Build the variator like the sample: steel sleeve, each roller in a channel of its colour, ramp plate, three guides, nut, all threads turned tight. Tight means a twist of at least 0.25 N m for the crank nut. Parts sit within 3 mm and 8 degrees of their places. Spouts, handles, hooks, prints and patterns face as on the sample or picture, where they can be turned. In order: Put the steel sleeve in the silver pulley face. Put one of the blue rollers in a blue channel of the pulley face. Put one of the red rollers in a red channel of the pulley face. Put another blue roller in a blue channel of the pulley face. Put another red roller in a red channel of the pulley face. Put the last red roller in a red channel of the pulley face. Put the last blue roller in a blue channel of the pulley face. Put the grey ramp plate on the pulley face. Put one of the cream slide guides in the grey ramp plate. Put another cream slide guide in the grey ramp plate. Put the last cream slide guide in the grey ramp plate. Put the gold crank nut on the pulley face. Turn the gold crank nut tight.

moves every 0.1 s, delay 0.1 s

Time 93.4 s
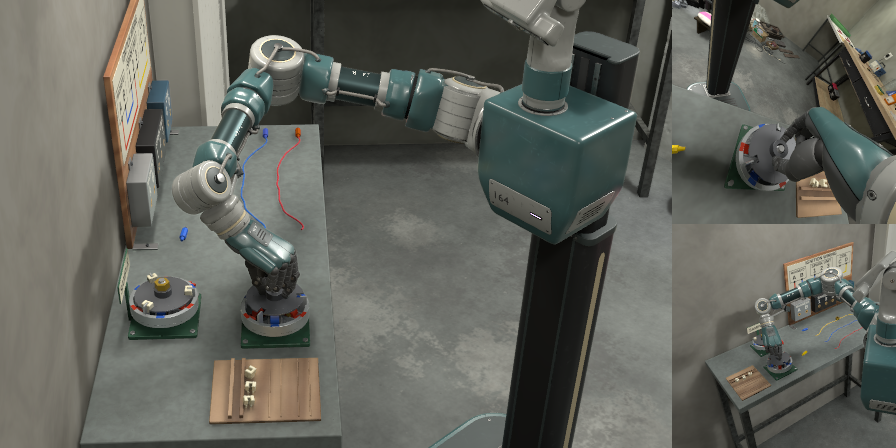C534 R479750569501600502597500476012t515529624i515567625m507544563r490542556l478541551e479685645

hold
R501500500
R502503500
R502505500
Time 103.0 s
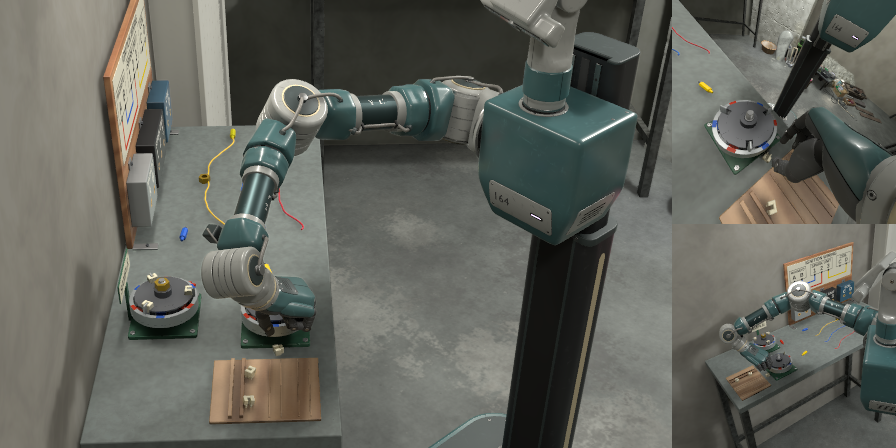C534 R483754550487596524587500549013t515527624i515567626m506543574r490540566l478539559e488685597

R501510500502505501500
hold
R502501500
R502500500
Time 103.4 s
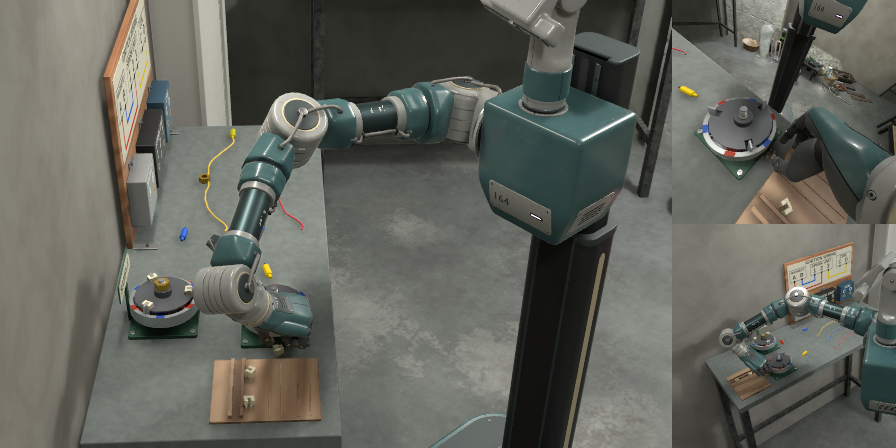C534 R483759550488595529593500537012t515528624i515567626m506543574r490540566l478539559e488688595

hold
R501500501
R499505502
R498510503
R498513504
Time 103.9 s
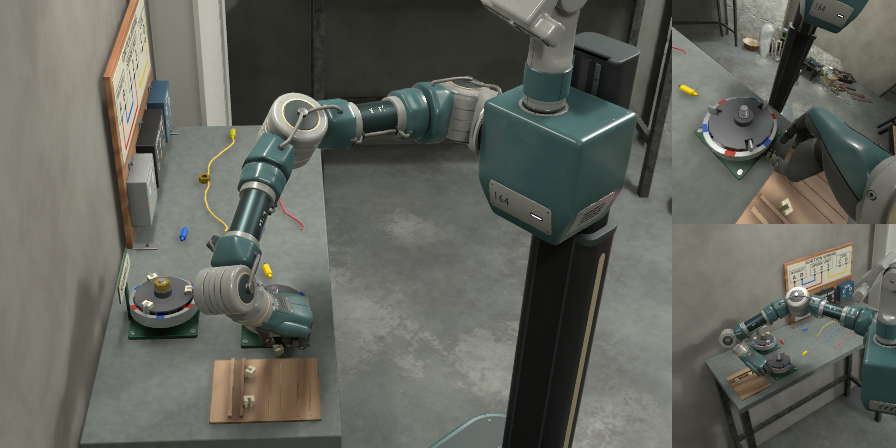C534 R482760550488595529593500538012t515528624i515567626m506543574r490540566l478539559e488689595

R499513504t500503500i500496500e501504499
R500508503t500504500i500495500e501502499
R502503501i500495500
Rt500503500i500495500
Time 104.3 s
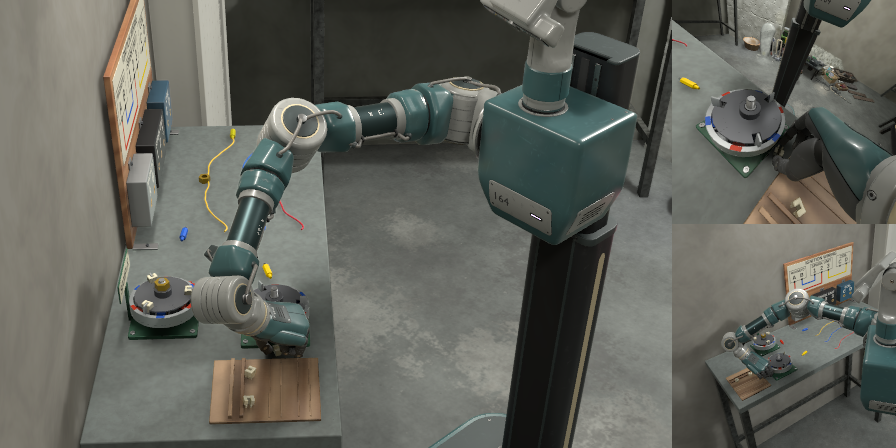C534 R481765552488595529593500538008t515530624i515564626m506543574r490540566l478539559e488691595

Rt500503500i500495500
Ri501494500
Ri501496498
R501498500t501506498i501492497m500500498r500500498l501500499
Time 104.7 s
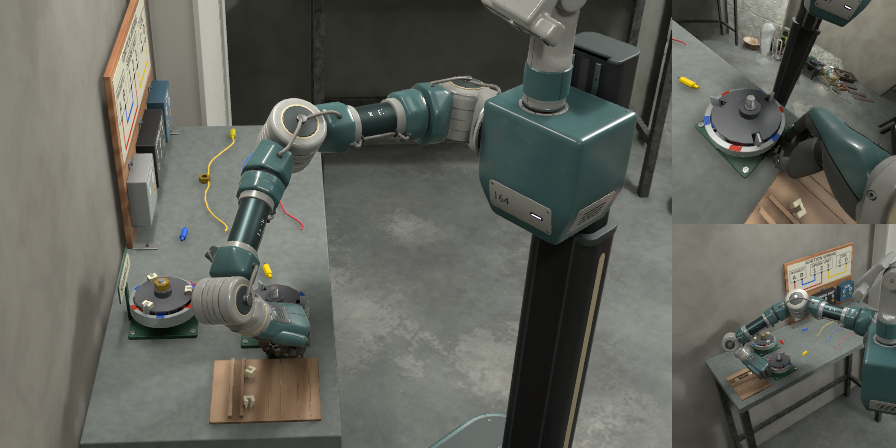C534 R481766552488595529593500538005t515532624i515560626m506543574r490540566l478539559e488691595

R502494498t502511496i502489495m500500497r500500497l501500497
R502488497t502512496m500500497
R502484498t501512496i502489496m500500497r500500497l501500497
R501480500500496500500m500500497r500500497
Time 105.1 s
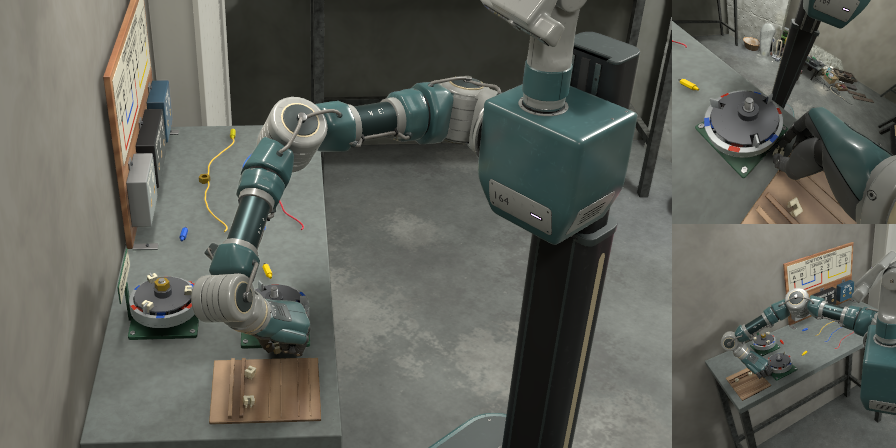C534 R482762551488595529593500538003t515533624i516558625m506544571r490540563l479539556e488689595

R497473501500486500500t501512497m500500497l501501498
R491469501500476500500i502488496m500500497r500500497l500500498
R483474500500468500500m500500497l500500498
R475484500500464500500m500500497r500501497l500500498
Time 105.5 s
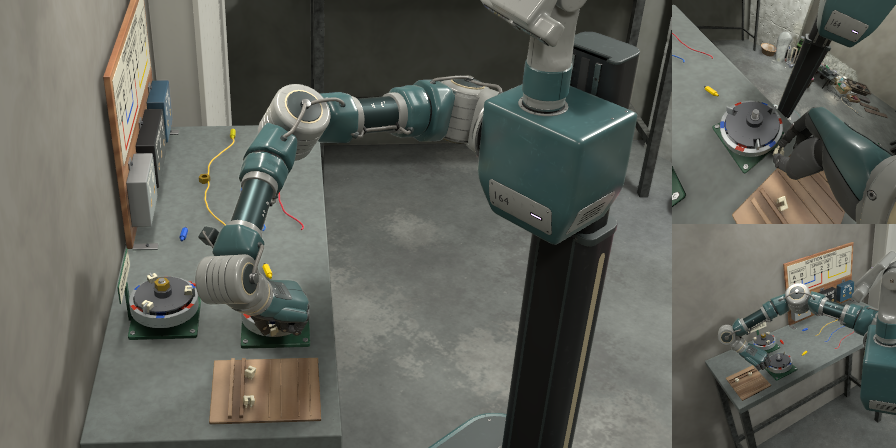C534 R479753551483595526584500555003t515533624i516558625m507544568r490540560l479540554e490684595

R469497501500462501500t502512496m500500497l500501498
R467506501500462501500
R468512501500462500500m500501498r499501499l500501499e500496502
R469514501500462500500
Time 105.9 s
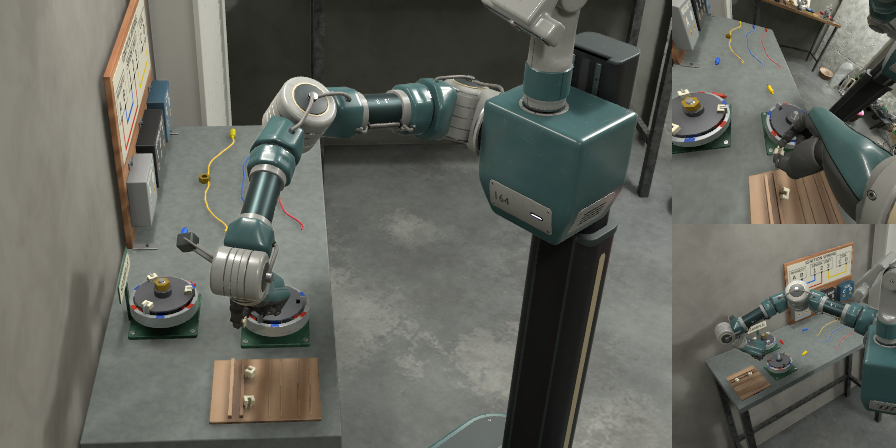C534 R466750551472595513542500591003t515533624i516558625m507544564r490541557l479540552e491680593

R468515502500462501500
R470517502500464501500r500501499l500501499
R476520501499469501500
R484521500499476500500e489513516
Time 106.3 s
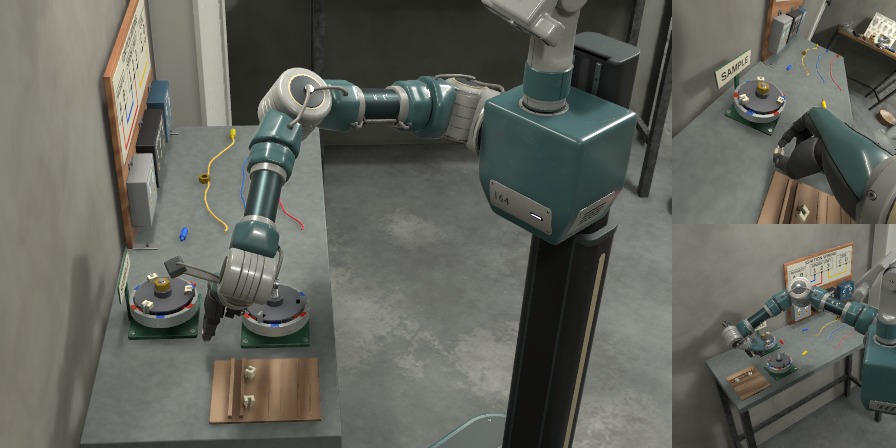C534 R452756551470595497488500599003t515533624i516558625m507545563r490542557l478541551e489678598

R492518500500487500500e491518511
R498514501500495501500e494516505
R501508500e497510502
R502505500e498509502
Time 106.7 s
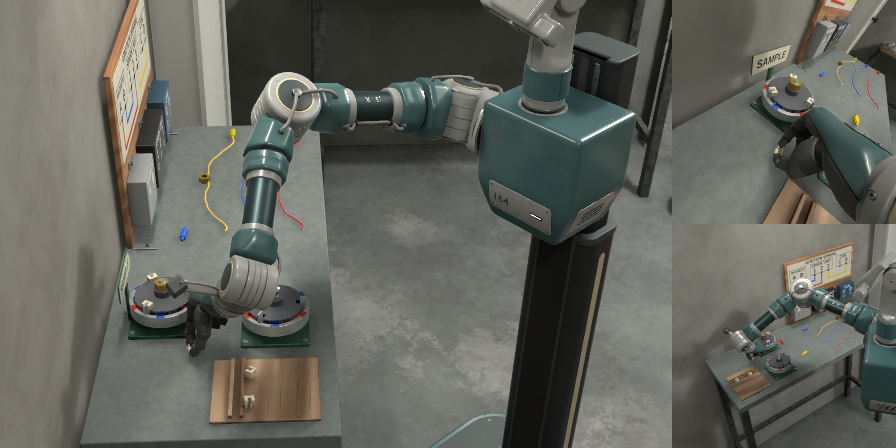C534 R447765551471595489465500594003t515533624i516558625m507545563r490542556l478542551e485684603

R501503500
Rt503512496i501488496r500501500
hold
R502501500
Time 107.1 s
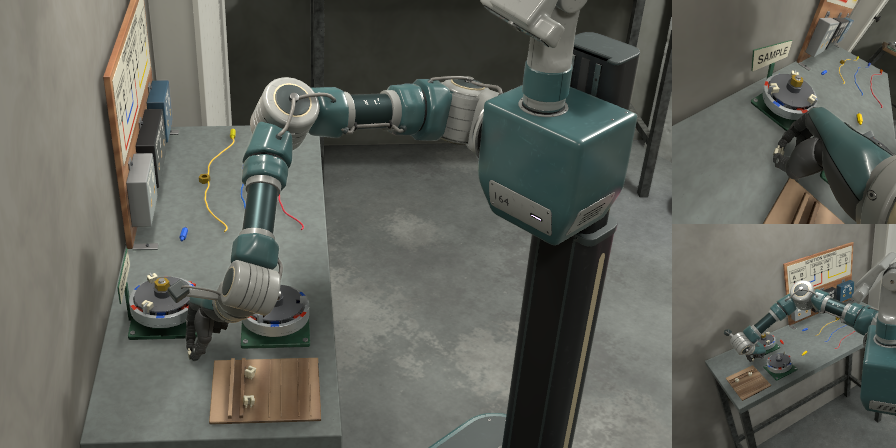C534 R447766551471595489465500594003t515533624i516558625m507545563r490542556l478542551e485686604

hold
hold
Rt500507498i501492498
R501500500t500502500i500498500
R501499500t500499500i500501500
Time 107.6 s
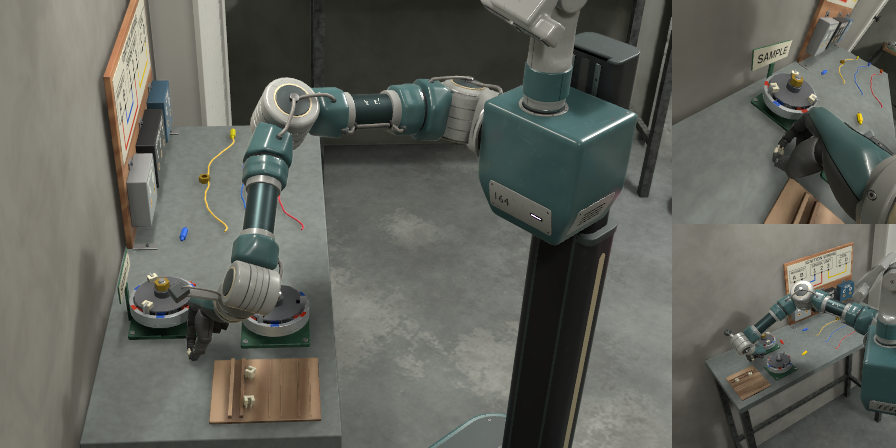C534 R447766551471595489465500594003t516534624i516559626m507545563r490543556l478542550e485686604

Rt500499500i500501500
Rt500498500i500502500
Rt500498500i499502500
Rt500497500i499503500
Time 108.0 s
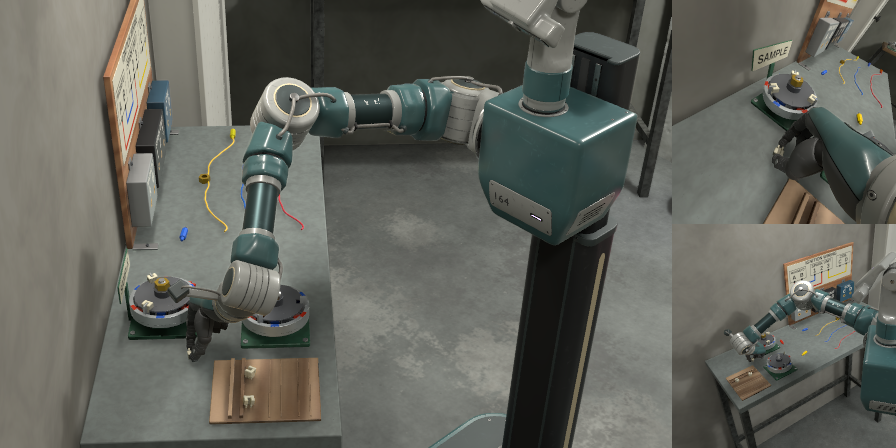C534 R447766550471595489465500594007t516531624i516561626m507545563r490543556l478542550e485686604

Ri500504499m500500502r500499502l500499501
Rm500500504r500500504l501498505
Rt499499501i500502500m500499504r500499504l500499504
R502497500m500499507r500497504l501498504
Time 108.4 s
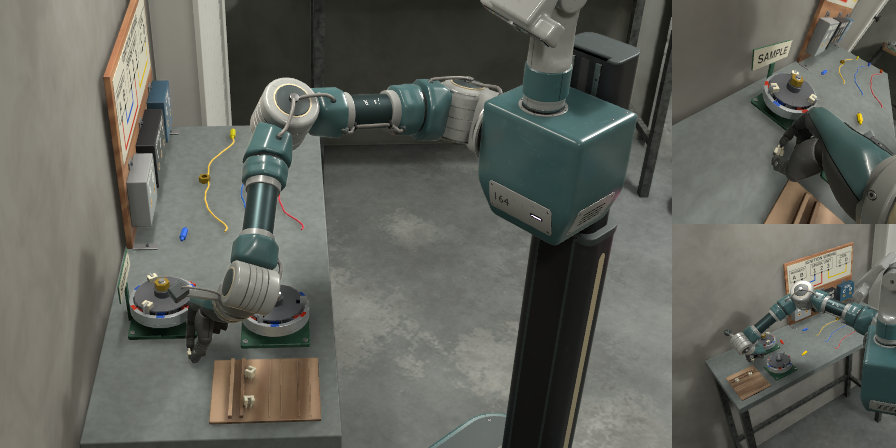C534 R447766551471595489465500594011t516529624i515565625m507545565r490542558l478541552e485686604

R502491500m500500504r500498504l500499504
R501486500501497497500m499501504r500499505l501499504
R500487499504487491500m499500502
R498491498508477485500m500500502
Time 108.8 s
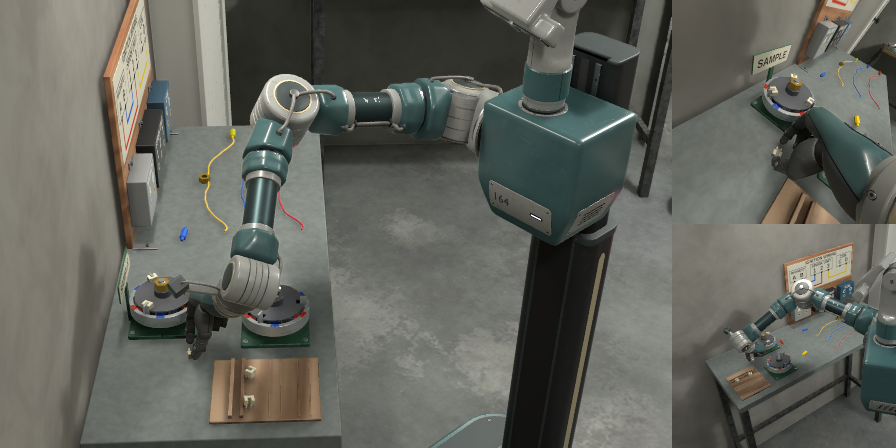C534 R447763551473596489463500593012t515528625i515566626m507544571r490540564l479539558e485684605

R498495497511472482500m500500502r500500501l500500501
R499497496514471482500m500500502
R500498495516471484500
R501499494517470486500
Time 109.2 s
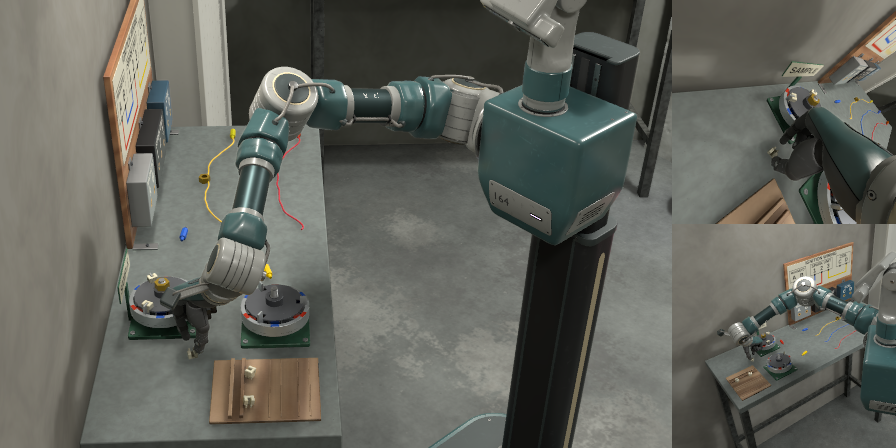C534 R447760550502600503428500569012t515528625i515566626m506544574r490540566l479539559e485683605

R501499494519470488500
R502499494520470490500
R503500494521471492500
R503501495522471495500
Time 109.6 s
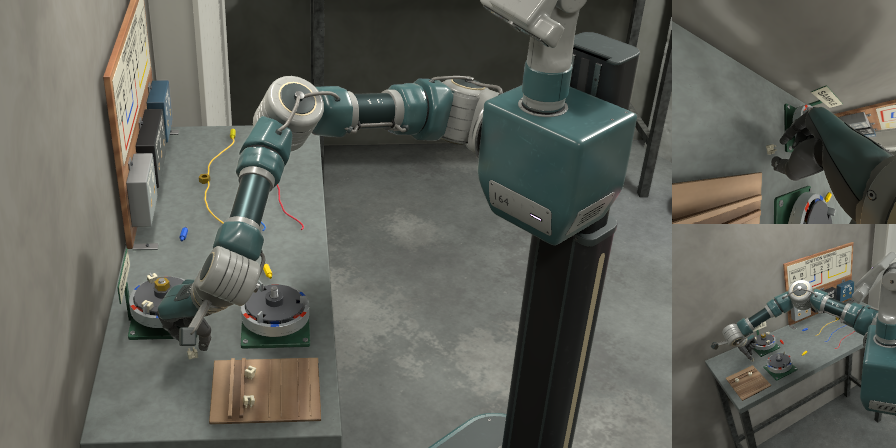C534 R447760548511593534405500531012t515528625i515566626m506544574r490540566l479539560e488684598

R504502495522470498500e506508485
R505502495522471500500t500499500i500501500e504510489
R505502496521472502500e502510492
R505502496518476503500e500511498
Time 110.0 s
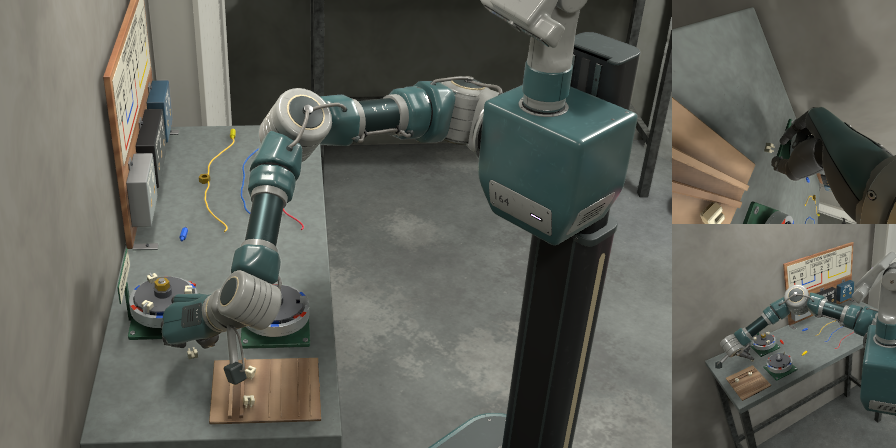C534 R447760547495579562400500493012t515528625i515566626m506544574r490540566l479539560e490686593

R505502497513483503500e499511500
R503501497508489503500
hold
hold
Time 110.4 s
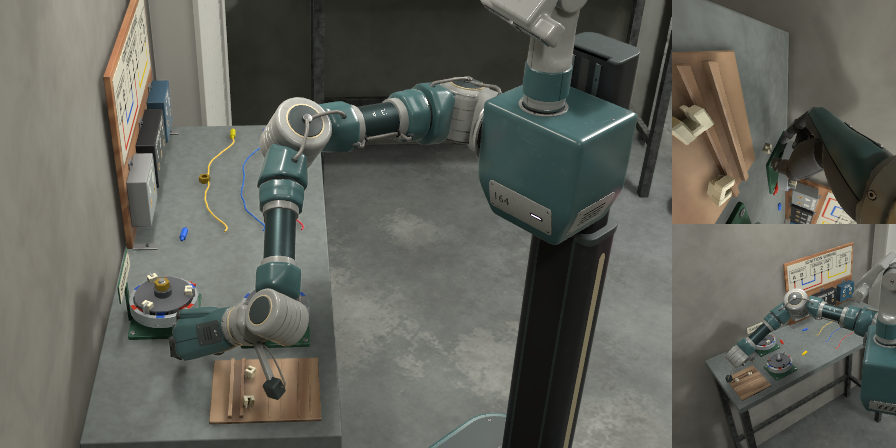C534 R447761546473563573406500465013t515527625i515567626m506544574r490540566l479539560e490689592

hold
R501505500
R500511501500501500500e499513500
R499513503e497518501
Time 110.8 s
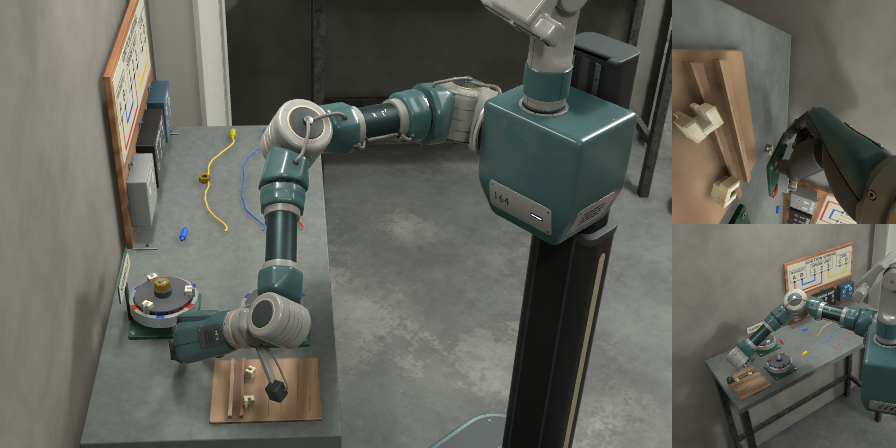C534 R447762546473563573406500465013t515527625i515567626m506544574r490540566l479539560e490690592

R497510506500501500500t500505500i500496500e496514505
R498505506t500507500i500494500e497508503
R500502504t500507500i500494500
Rt500506500i501493500
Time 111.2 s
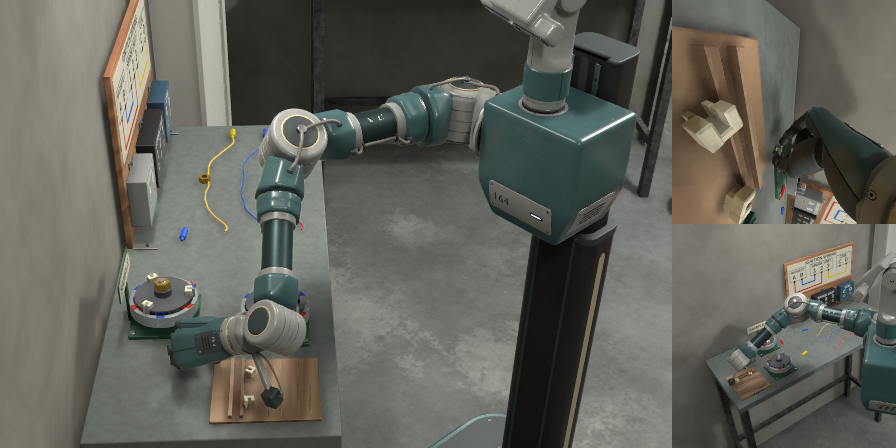C534 R446766548474563573406500466006t515532625i515563626m506544574r490540566l479539560e489695594

Rt500502499i500497499
Rt501507498i501493498m500500499r500500499l500500499
Rt502512496i502489496m500500497r500500497l501500498
R502498500t502515495i502487495l501500497
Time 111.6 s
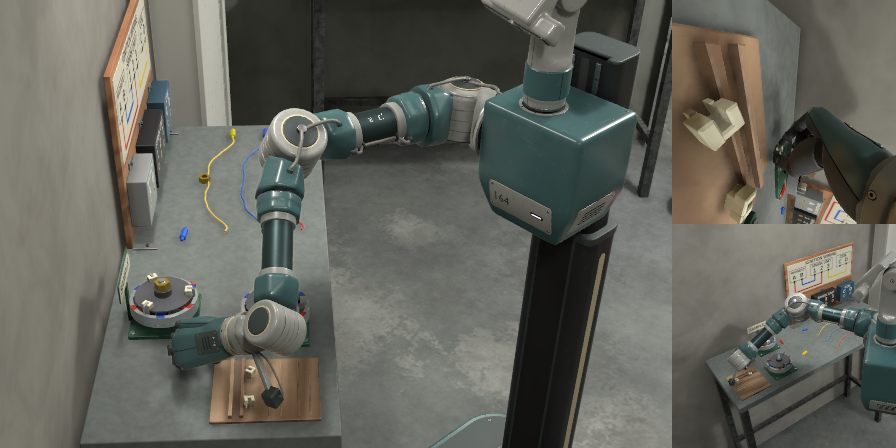C534 R446766548474563573406500466004t515533625i516560626m506544574r490540565l479539559e488695594

R503493500m500500497r500500497
R506486499498502500500i502486495m500500497r500500497l501500497
R515483495490507497500m500500497r500500497
R523483493481513495500m500500497r500500497l500500498
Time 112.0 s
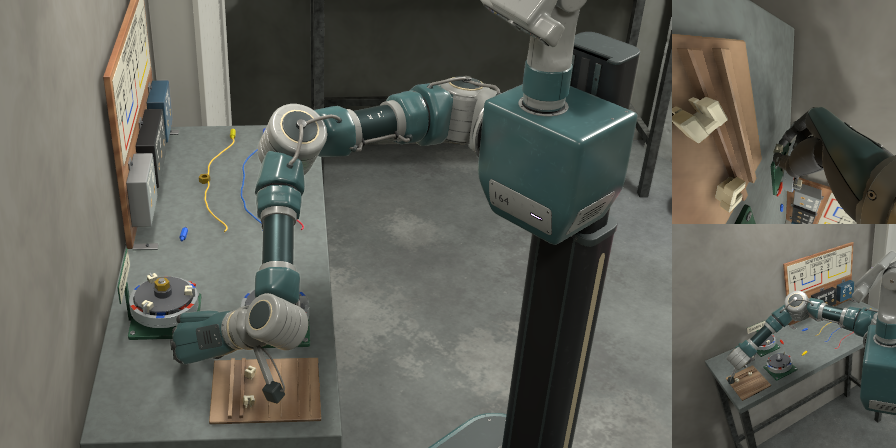C534 R448763548476566572405500468003t515534624i516560625m506544570r490540561l479539556e488693595

R526485493474518495500m500500497r500500497l500500498
R527489494470520495500
R527491494468521497500m500500497r500501498l500501498
R528492494468521500500
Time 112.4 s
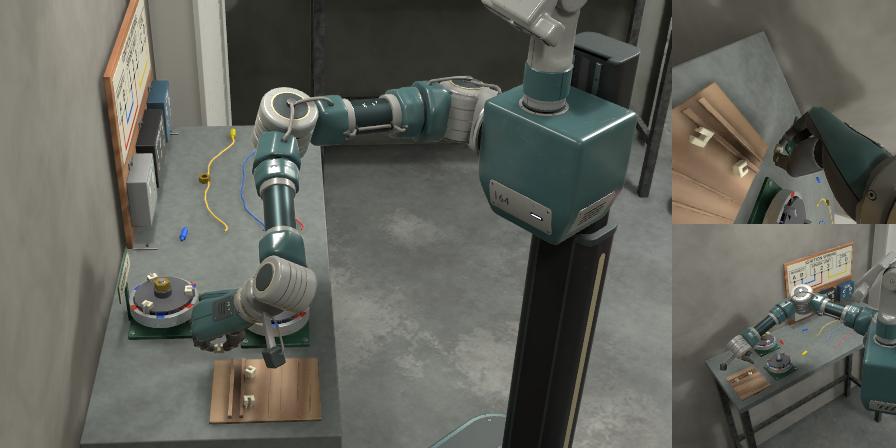C534 R460758543497590543400499494003t515534624i516560625m506544567r491540558l479539553e485689602

R529492494469521502500m500500497
R529493495469521505500m500501498r499501499l500501499
R529494495469521508500
R531495494469521510500
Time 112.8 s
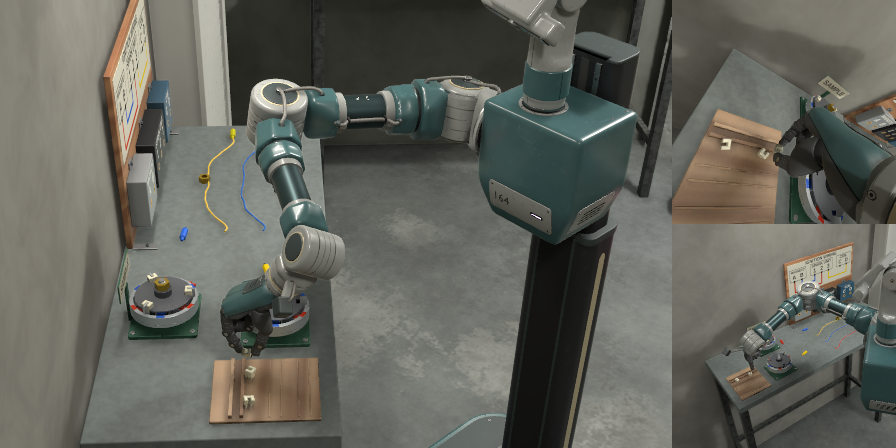C534 R473755539496600491404499529003t515534624i516560625m506545563r490541557l478541552e481691614

R532499493470521512500r500501499l500501499
R531503493472521513500e503513486
R526513494476519513500e508507475
R520519496481515513500e511503470
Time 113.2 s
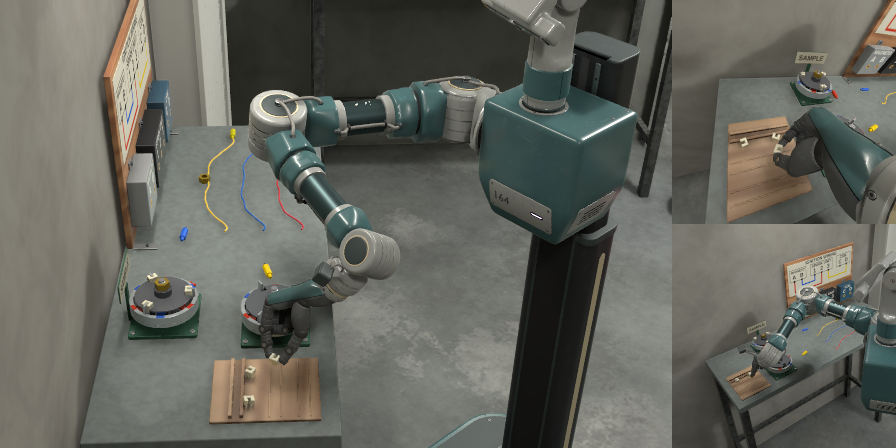C534 R484756535474588460416500554003t515534624i516560625m506545563r490542556l478542551e481695611

R511519498488509509500e508502479
R505514499495504504500e504500489
R501509500e504498492
R501505500500501500500e502495496
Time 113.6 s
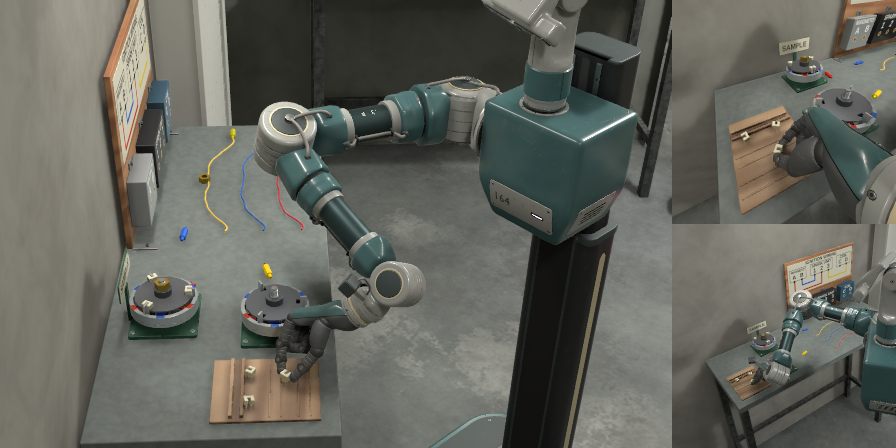C534 R487763534460578451422500563003t515534624i516560625m506545563r490542556l478542551e485696602

R501503500
R502502500
hold
hold
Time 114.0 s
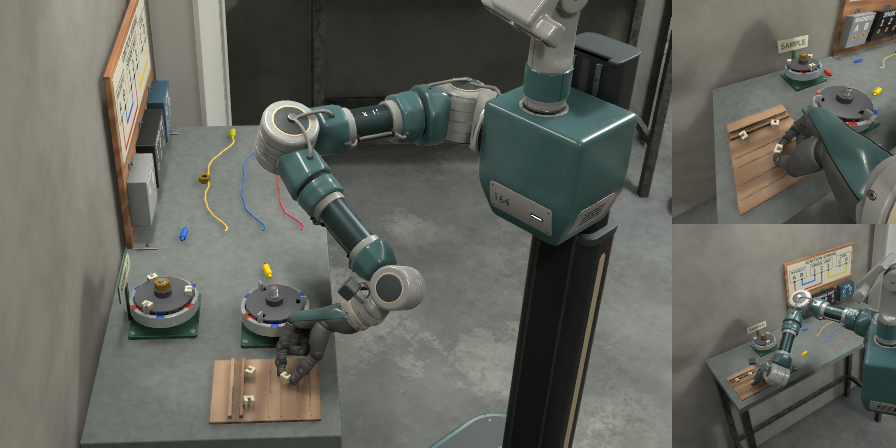C534 R487764534460577451423500564003t515535624i516560625m506545563r490542556l478542551e485695600

hold
R503500499503500497500
R504499499506500495500
R504499499506500495500
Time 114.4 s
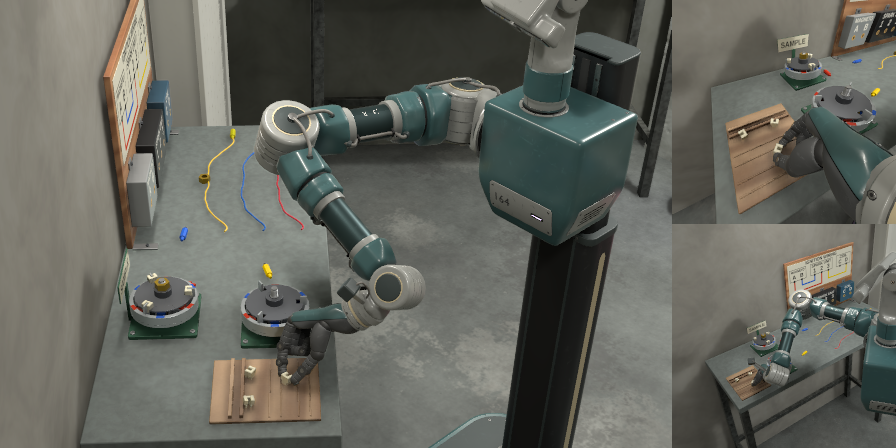C534 R488764534462580454423500564003t515534624i516560625m506545563r490542556l478542551e485695600

R503500499504500497500t501510497i502489497r500501500
Rt500503499i500496499r500501500
R501500500501500499500t500499500i500501500r500499500
Rt500498500r500499500
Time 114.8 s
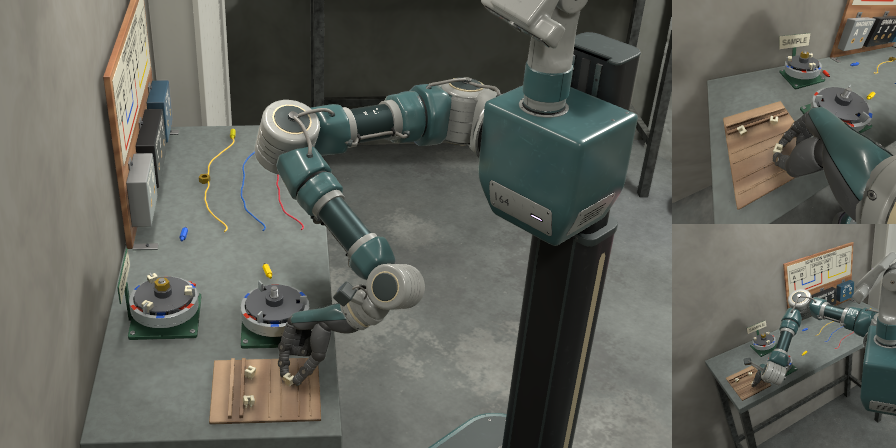C534 R488764534465584458423500564005t516534624i515561626m506545563r490543556l478542551e486694600

Rt500498500i500501500
Rt500497500i500502500
Rt499495500i499504500m500500502r500500501l500499501
Rt499495500m500501504r500498503l500499503
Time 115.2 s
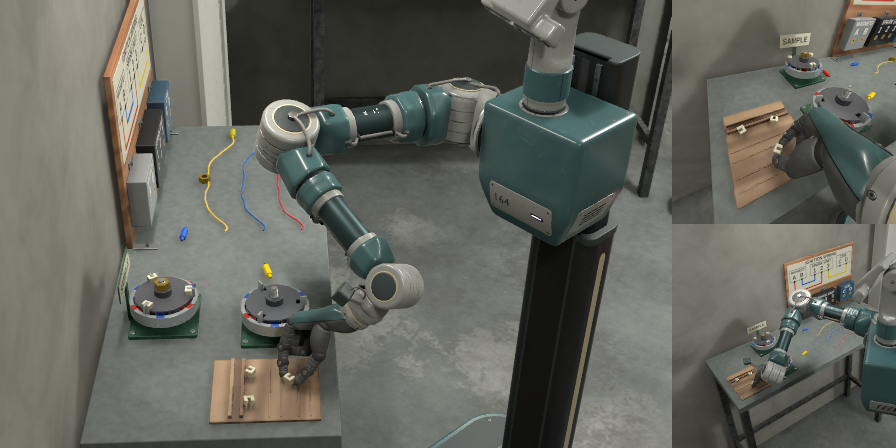C534 R488764534466584458423500564008t516531624i515563626m506545563r490542556l478542551e486694600

Rm500499505r500499506
Rt500499500m500498507l501499506
R501499500i500501500r500500503l501500504
R500494500502500499500m500499505r500500502l500500503
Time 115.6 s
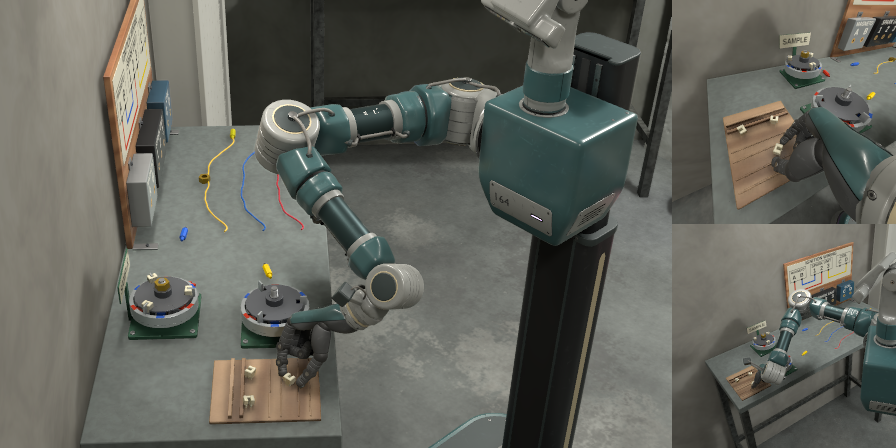C534 R488764534466584458423500564012t515527624i515565626m507544570r490541562l478540556e486694600

R499489499505499496500m500500502r500500502l500500502
R498487497513499490500m500500502r500500502
R498488496520499484500r500500502e507479491
R498489495523499481500r500500502l500500501e510476487
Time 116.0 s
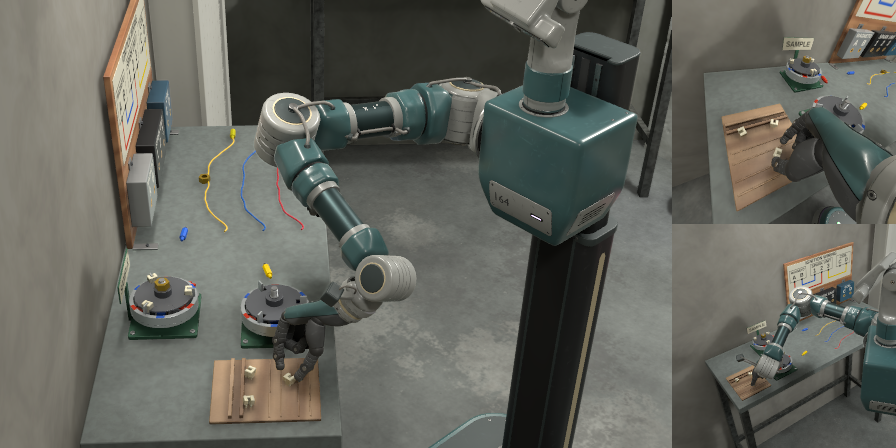C534 R488761533475592470422500563012t515527624i515566626m507543573r490541564l478540558e486691600

R498489495522499482500e513479483
R499492497517499486500e511488485
R500493498511499492500l501499501
R500496499505499496500
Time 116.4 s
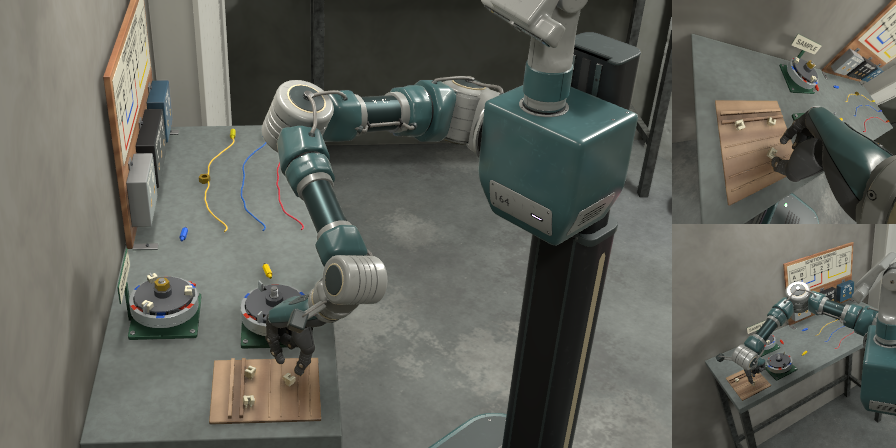C534 R487757533498600497422500562012t515527624i515566626m507543574r490541566l478540559e490682594

hold
hold
hold
R501505500500502501500
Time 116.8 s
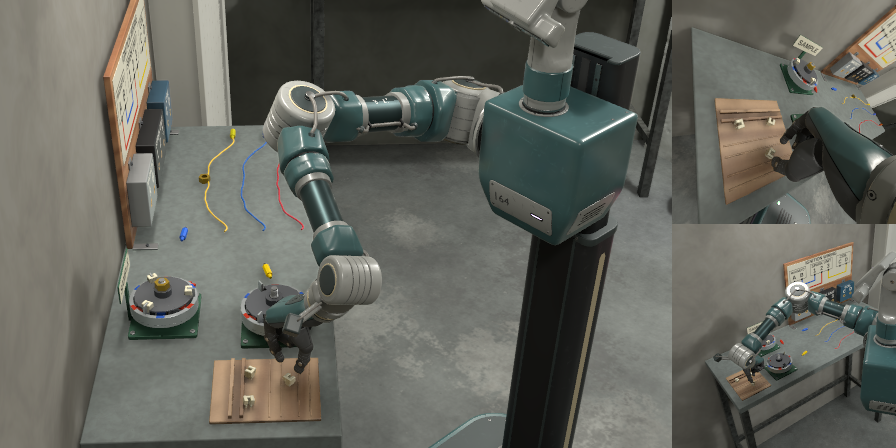C534 R487756533500600500421501562012t515527624i515566626m507543574r490541566l479539560e491682593

R501511499500504501500
R501515499500503500500
R501515499500502500500t500503500i500496500
R501510500t500505500i501494500
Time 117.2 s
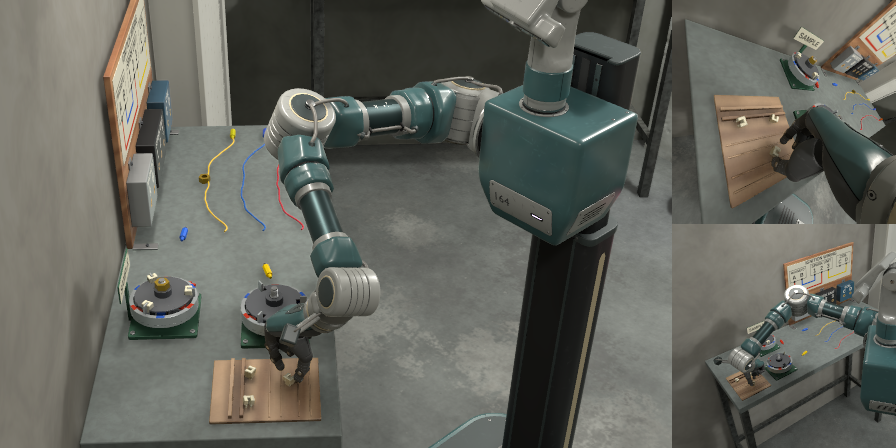C534 R487761532500600500424500565012t515528624i515566626m507543574r490541566l479539560e491685592

R501505500t500505500i501494500
Rt500505500i501494500
Rt500504500i501494500
Rt500503499i500496499l500500499
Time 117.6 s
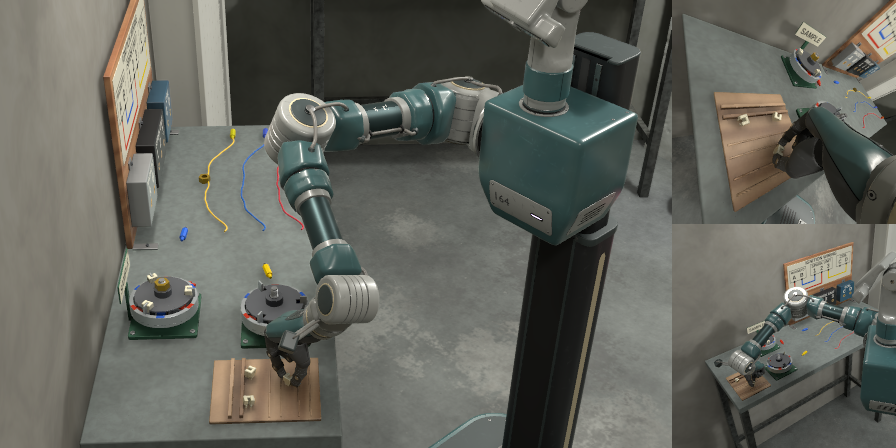C534 R487763532500600500424500565005t515532625i516560626m507543574r490541566l479539560e491687591

Rt501508497i501491496m500500498r500500498l500500498
R502499500t501513496i502487495m500500497r500500497l500500497
R502493501t501513496m500500497l501500497
R502486503500501500500t501514496m500500497r500500497
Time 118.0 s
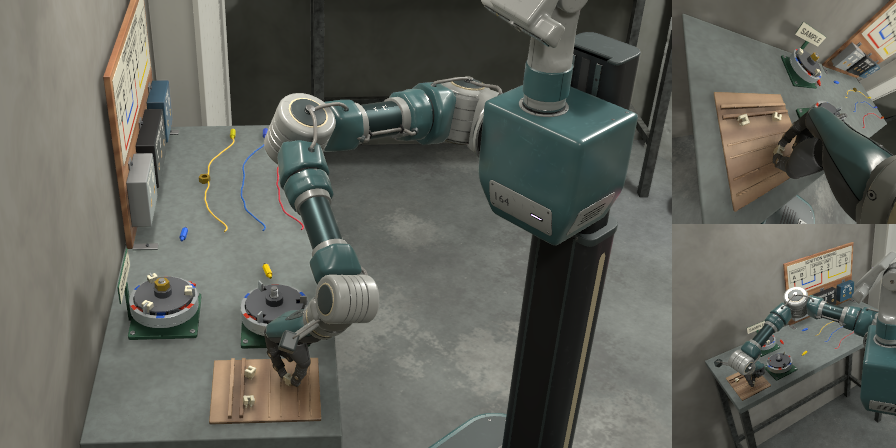C534 R487763532500600500424500565003t515533624i516559625m507543572r490540564l479539558e491687591

R502480516501508500500t501513496m500500497r500500497l501501497e499482508
R503478530502517499500m500500497e498474515
R504478543502526498500m500500497r500500497l500500498e496471522
R504480551502533497500m500500497l500500498e491479530
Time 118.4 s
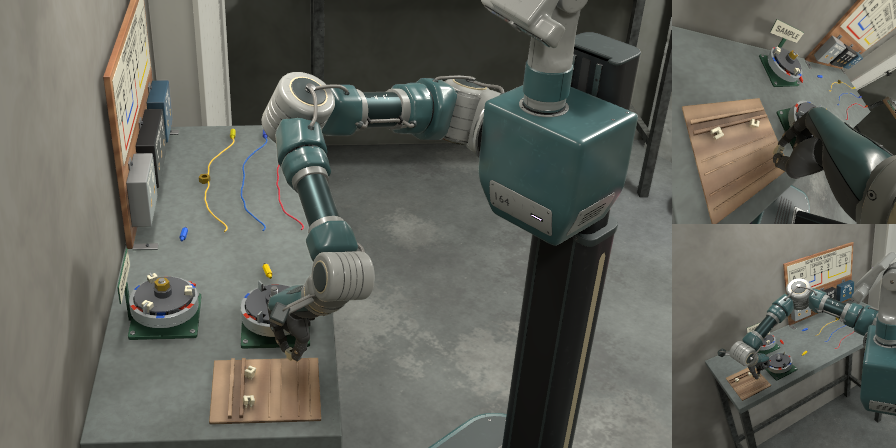C534 R487755541501600501437500577003t515533624i516559626m507543568r491540560l479540554e491679595

R504481552502535497500m500500497r500501497l500500498
R504483550502533497500
R504486542502526497500t502512496m500501497l500501499
R504491533501519498500r499501499l500501499
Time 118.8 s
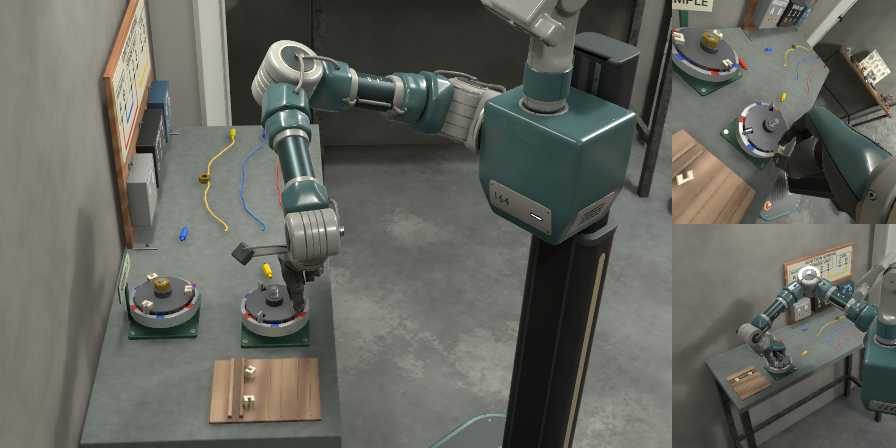C534 R489747563506600500480501598003t515533624i516559626m507544565r491541557l479540552e486672610

R503499520501511499500
R502505510501505499500
R502506503r500501499l500501499
hold
